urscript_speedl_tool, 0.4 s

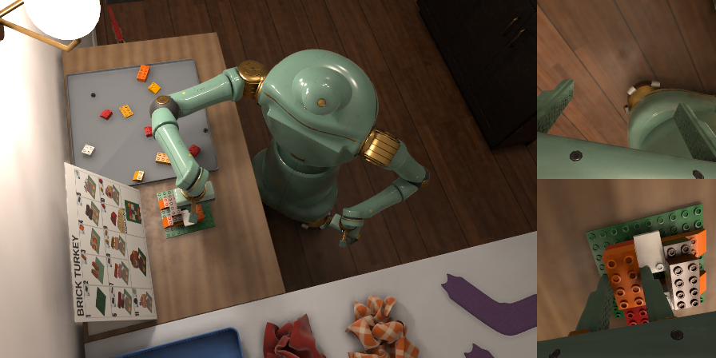R -94 1237 466, 0 100 -1, -96 0 -29, 30. L 462 1628 517, 0 100 -1, -87 0 50, 110. Base. Camera 2122, 10 90 42, 99 -11 0

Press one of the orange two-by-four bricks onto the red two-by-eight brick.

speedl(in_tool([-0.001, -0.001, -0.020, -0.01, -0.01, 0.00]), a=5) # right
rq_move(159) # right
speedl(in_tool([0.000, 0.000, 0.000, 0.00, 0.00, 0.00]), a=5) # left
rq_move(0) # left
set_base([0.000, 0.000, 0.000])
